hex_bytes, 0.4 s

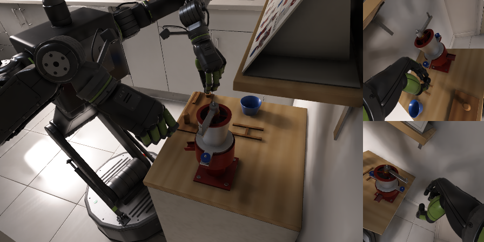R -93 364 361, 6 99 16, 93 0 -36, 14, tips 18 26 107, 17 68 108, 6 43 74, -10 40 66, -21 39 60. L 36 466 655, 0 100 -2, -43 2 90, 12, tips 15 -32 124, 24 -60 126, 6 -58 125, -10 -43 56, -22 -42 51. Base. Camera 686, -7 68 73, 99 10 0

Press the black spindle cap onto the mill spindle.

7FC7FD7FF800800800D8C80080080080080080080080080080080080080080080099144C5378027F35AEFFF80C807802800800800800800800800800800800800800800800800
